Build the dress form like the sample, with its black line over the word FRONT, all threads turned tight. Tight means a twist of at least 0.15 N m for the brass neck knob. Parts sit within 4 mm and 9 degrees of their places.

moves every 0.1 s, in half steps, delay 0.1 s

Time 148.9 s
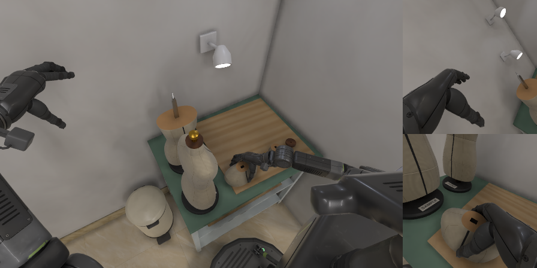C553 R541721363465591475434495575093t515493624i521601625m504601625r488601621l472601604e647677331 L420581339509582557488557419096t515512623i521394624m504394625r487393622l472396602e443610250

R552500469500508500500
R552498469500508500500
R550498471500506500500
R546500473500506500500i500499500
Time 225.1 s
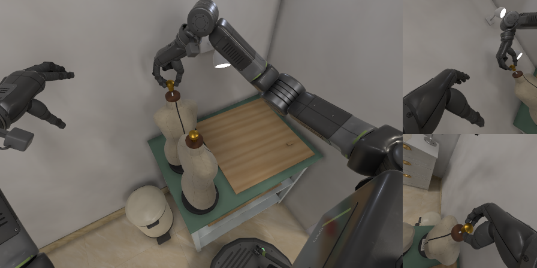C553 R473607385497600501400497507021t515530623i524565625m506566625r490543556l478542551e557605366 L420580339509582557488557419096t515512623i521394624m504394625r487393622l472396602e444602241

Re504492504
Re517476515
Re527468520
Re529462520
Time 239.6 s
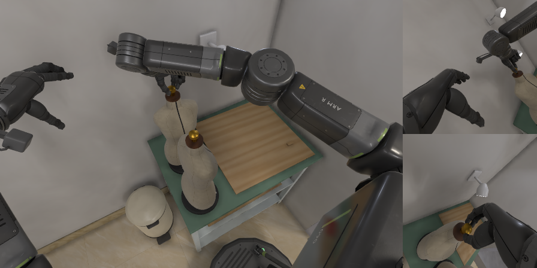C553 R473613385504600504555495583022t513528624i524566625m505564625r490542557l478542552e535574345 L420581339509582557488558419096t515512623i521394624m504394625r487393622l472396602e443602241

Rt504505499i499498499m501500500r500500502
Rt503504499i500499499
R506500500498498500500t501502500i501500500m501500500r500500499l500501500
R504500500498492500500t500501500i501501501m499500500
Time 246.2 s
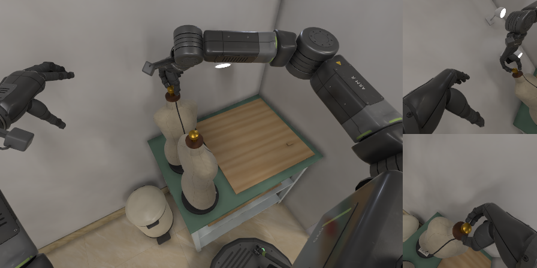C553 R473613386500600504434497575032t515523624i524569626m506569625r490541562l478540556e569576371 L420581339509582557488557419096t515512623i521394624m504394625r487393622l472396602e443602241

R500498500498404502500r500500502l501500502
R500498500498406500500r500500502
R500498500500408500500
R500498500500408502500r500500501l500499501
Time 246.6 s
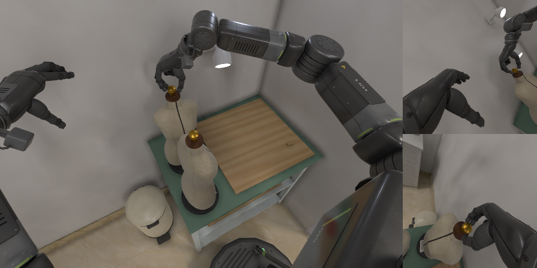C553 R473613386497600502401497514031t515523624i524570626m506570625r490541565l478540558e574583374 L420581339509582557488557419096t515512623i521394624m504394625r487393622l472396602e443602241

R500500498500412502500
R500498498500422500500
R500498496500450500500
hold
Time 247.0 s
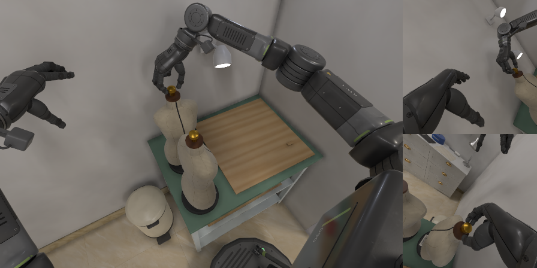C553 R473613387496600499411496454031t515523624i524570626m506570625r490541566l478539559e562586369 L420581339509582557488557419096t515512623i521394624m504394625r487393622l472396602e443602241

hold
hold
R506498500
Rt500501500i500498500m500499500
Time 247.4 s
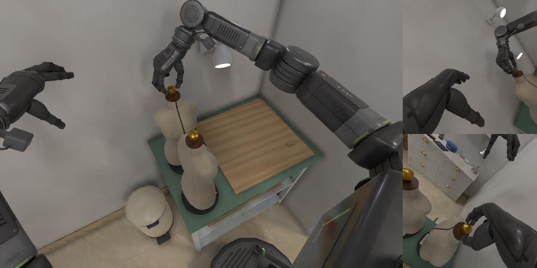C553 R472613386496600499416496446031t515523624i524570626m506570625r490541566l478539559e559585368 L420580339509582557488558419096t515512623i521394624m504394625r487393622l472396602e443602241

R502498498502502500500t500505500i500495500m500495500
R502500496500504500500e504494502
R504500496500506500500t500503499i500498499m500499499
R504498498500508500500t501507498i499496498m500498498r500500498l501500499
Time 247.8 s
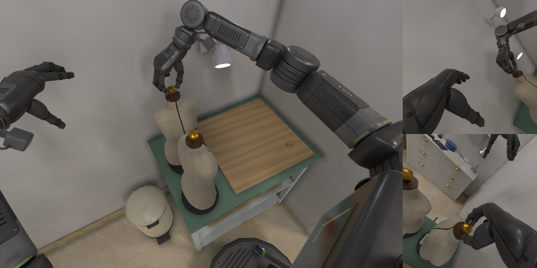C553 R472613386496600499415496448024t515527624i524567626m506566625r490541566l478539559e560585368 L420581339509582557488557419096t515512623i521394624m504394625r487393622l472396602e443602241

R504498500500530500500r500500497l501501497
R504498500500564500500t501504499i499497499m500499499
R506496498502588502500t501506499i499496500m500499500r500500497l501500497
R506496498502592502500t500508498i499495499m500498500r500500497l500500498
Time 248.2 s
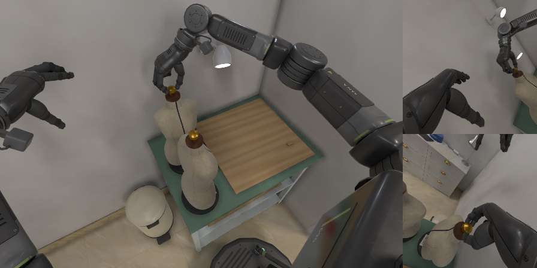C553 R473614386497600500405497469022t515529624i524567625m506565624r490541563l479540557e567586372 L420581339509582557488558419096t515512623i521394624m504394625r487393622l472396602e443602241

R504498498500592502500t501510497i499493498m500496499l500500498e530468506
R502498498498592500500t501511497i499491497m500494498r500500497l500500498
R502498498498594500500t501513496i499491497l500501498e483480491
R502498498500600500500t501514496i498490498m499494498r500501497l500501498
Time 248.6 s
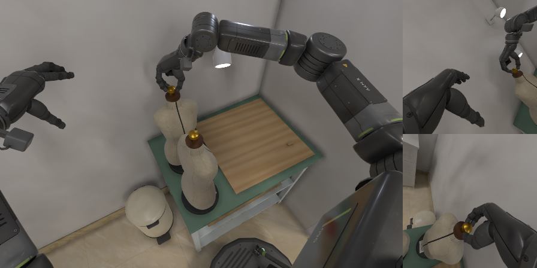C553 R473614386497600503406496533021t515530623i524567625m506565624r490540560l479540555e575580374 L420581339509582557488557419096t515512623i521394624m504394625r487393622l472396602e443602241

R502498498500606502500t501516495i498489497m499493497l500501498
R502496500500612502500t501514496i498490498m500494498r500501498l500501498
R502498500500614500500t501510498i499492498m500496499e407472448
R502496500502612500500t501512497i499492498r499501499
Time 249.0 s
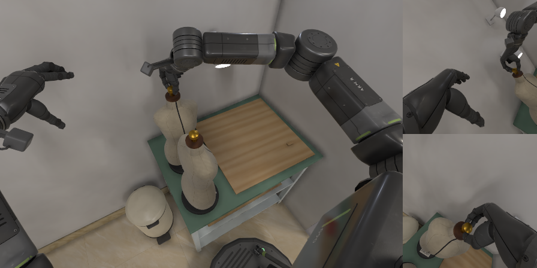C553 R473614385499600504454496589020t515530623i524566625m506564624r490541557l478541552e564576369 L420580339509582557488558419096t515512623i521394624m504394625r487393622l472396602e443602241

R502496500502608500500t501514496i499492498m500496499
R504498500500596500500t501512497i499494499m500498499r500501499
R506498500500560500500t502512497r500501499
Rt503512497m500497499
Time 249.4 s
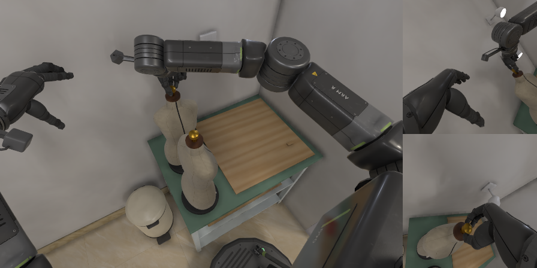C553 R473613385502600504528496596021t513528624i524565625m506564624r490542556l478542551e544575355 L419581339509582557488558419096t515512623i521394624m504394625r487393622l472396602e443602241

Rt503508498i499495498m500498499
Rt503509498
Rt501506499i499497499
R504498500500496500500t500503499i500499500m500500501
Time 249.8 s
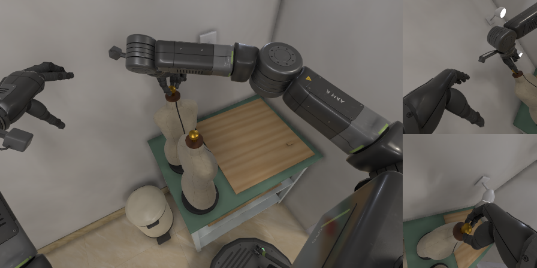C553 R473613385503600504537496593021t515528624i524565625m506563624r490543556l478542551e542575353 L420581339509582557488558419096t515512623i521394624m504394625r487393622l472396602e443602241

R504498500500484500500t499500500i500501501m500501501
R504498502498450500500i500502500m500502500e544488537
R504498502498418500500t499499500i500502500m500503500
R506500502500398500500t499498500i500503500m500503500
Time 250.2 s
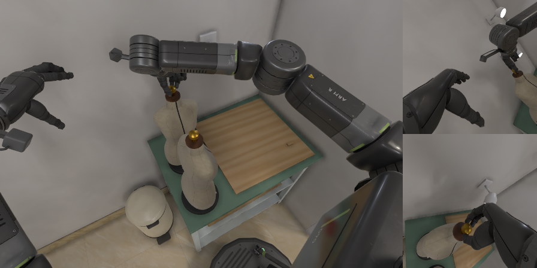C553 R473613385503600504523496597024t515526624i524566626m506564625r490543556l478542551e546574356 L419581339509582557488558419096t515512623i521394624m504394625r487393622l472396602e443602241

R506498500500392500500
R504498500498392500500e589514550
R502498498498390500500i500502500m500501500r500499502l500499501
R500498498498392502500t501500500m500502500r500499504l501498503
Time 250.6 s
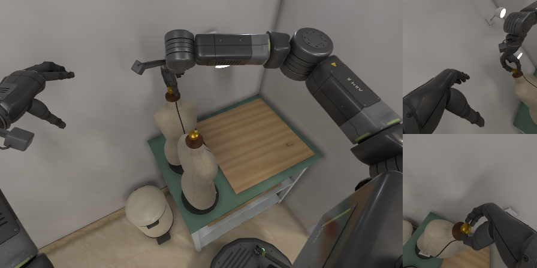C553 R474613386500600505452496588029t514524624i524569626m506567625r490543556l478542551e565575369 L420580339509582557487557419096t515512623i521394624m504394625r487393622l472396602e443602241

R500498498500394502500i500501500l501498505
R500496498500400502500m500502501r500499506
R500498498500404502500t501499500
R500498498498406502500r500500503l500500502
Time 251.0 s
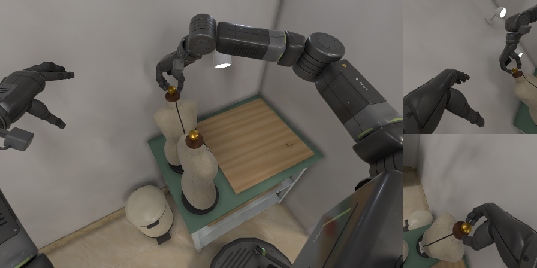C553 R473613386498600503405497531030t515524624i524570626m506569625r490541560l479539555e575582374 L420581339509582557488557419096t515512623i521394624m504394625r487393622l472396602e443602241

R500498500498408502500r500500502l500500502
R500498498500414502500r500500502e439506478
R500498496502432502500l500500502
R500496498502450500500r500500502
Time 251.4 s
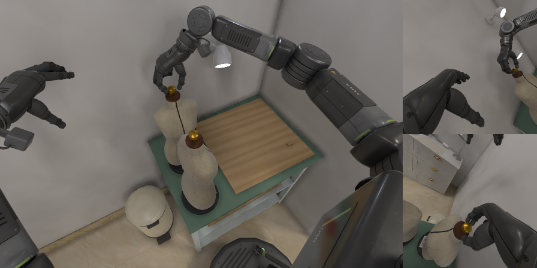C553 R473614386496600500405496468032t515524624i524570626m506570626r490541564l478539558e567586372 L420581339509582557488557419096t515512623i521394624m504394625r487393622l472396602e443602241

R502498498500458500500r500499501
R502498498500458500500
R502498498502462500500
R502496496502478500500
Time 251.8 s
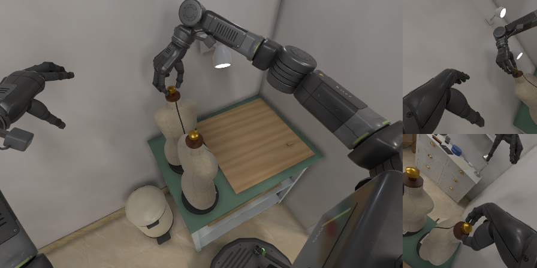C553 R473613386496600498422496438031t515524624i524570626m506570626r490540566l478539559e555584365 L420581339509582557488557419096t515512623i521394624m504394625r487393622l472396602e443602241

hold
hold
R508498499
hold
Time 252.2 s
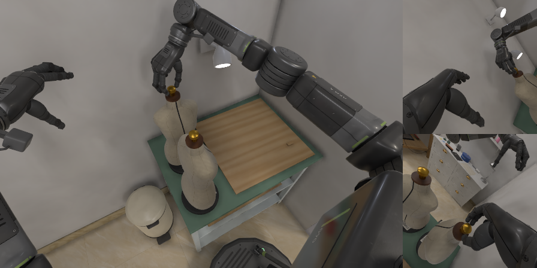C553 R472613386496600498429496430031t515524624i524570626m506570626r490540566l478539559e548581360 L420581339509582557488558419096t515512623i521394624m504394625r487393622l472396602e443602241

R506500498500500500500
hold
hold
hold
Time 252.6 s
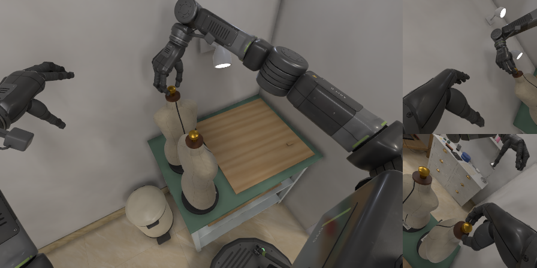C553 R473613387496600498428496430031t515524624i524570626m506570626r490540566l478539559e549581361 L420581339509582557488557419096t515512623i521394624m504394625r487393622l472396602e443602241

R504498496i500498500m500499500
R504498494500504500500t500505500i500494500m500495500
R504498494500506500500
R506498494500506500500
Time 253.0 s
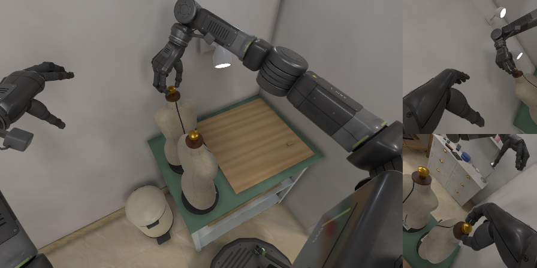C553 R472613386496600499428496431029t515524624i524568626m506569626r490540566l478539559e549582361 L420581339509582557488558419096t515512623i521394624m504394625r487393622l472396602e443602241

R504498496500510500500i499498499m500499499
R504500498500528500500t501506498i499496498m500498498r500501498l501500499
R504498498500548500500t501509497i499495498m500496498r500500497l501500497
R506498498500558502500e576512541
